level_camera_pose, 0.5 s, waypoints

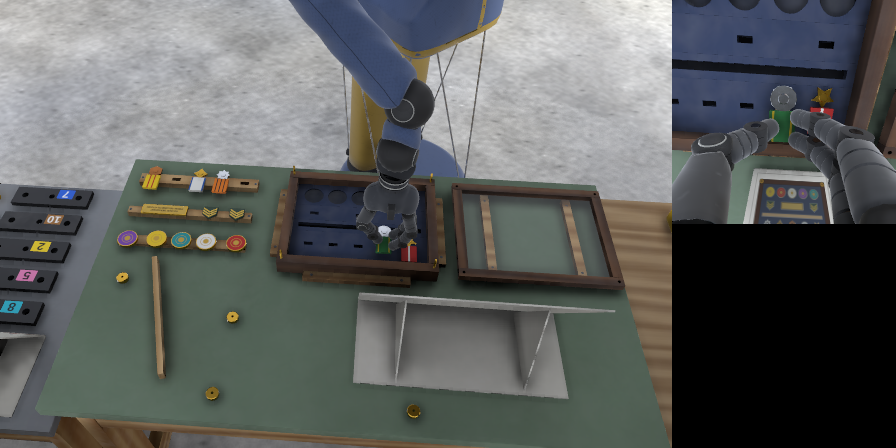R 120 1019 789, -1 100 1, 100 1 -7, 12, tips 0 -18 177, 15 17 179, -15 17 178. Base. Camera 1094, 1 78 63, 100 -1 0
R530755447499600501600501493012t500500500i500500500m500500500 B500500500

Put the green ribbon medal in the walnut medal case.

R530757447500600501600500493000t500524488i500481491m500481492
